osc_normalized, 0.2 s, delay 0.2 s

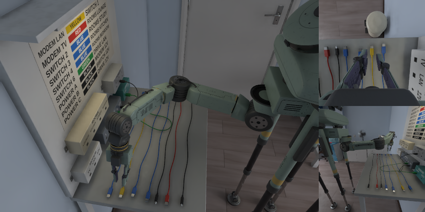R 755 312 96, 1 26 -97, 100 -3 0, 24. Base. Camera 530 758 894, 12 -74 -67, -99 -16 0

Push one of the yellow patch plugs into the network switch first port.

[0.002, -0.012, -0.145, 0.000, -0.002, 0.023, 0.60, 0.000, 0.000, 0.000]
